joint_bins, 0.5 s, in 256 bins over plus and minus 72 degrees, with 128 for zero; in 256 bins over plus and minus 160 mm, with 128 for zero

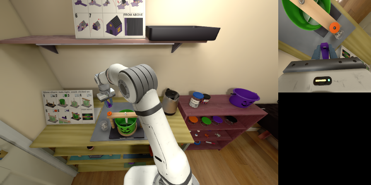R joints -37 30 87 0 64 -3, 521 351 224, 0 -1 -100, -65 76 0, 27. Torso joints 544. Base. Camera 10 146 728, 79 -3 -61, -4 -100 0

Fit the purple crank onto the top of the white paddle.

132 116 143 128 124 200 39 128 128 128 128
